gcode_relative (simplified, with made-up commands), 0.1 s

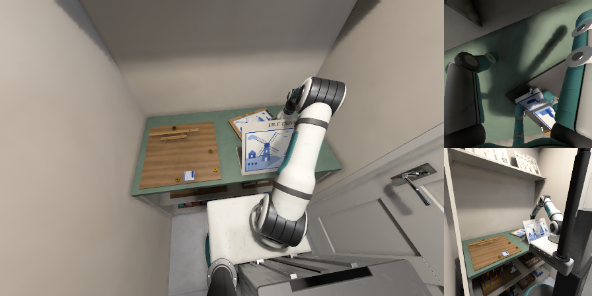R 616 -297 28, 1 0 -100, 96 29 1, 109, tips 0 -64 147, 113 -37 129, 33 52 146, -34 52 146, -113 -37 129. Base. Head -8 56. Camera 13 176 778, 55 -7 -83, -13 -99 0

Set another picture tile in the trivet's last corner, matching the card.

G91 G1 X-0.1 Y-0.4 Z2.7 A0.0 B0.0 C0.0 S113.6
